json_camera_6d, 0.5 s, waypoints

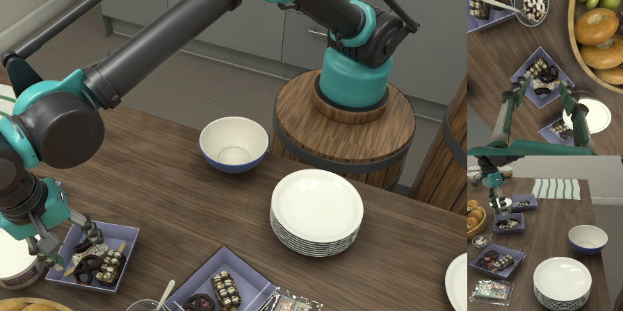R -263 160 761, 18 60 78, -90 42 -11, 61. Camera 759, 0 -68 -73
{"arm": {"position": [-0.263, 0.160, 0.761], "rotation": [0.392, 0.678, -0.621, -0.901, 0.418, -0.112], "gripper": 0.061}}

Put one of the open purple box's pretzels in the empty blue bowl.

{"arm": {"position": [-0.277, 0.169, 0.772], "rotation": [0.339, 0.670, -0.660, -0.909, 0.414, -0.047], "gripper": 0.061}}
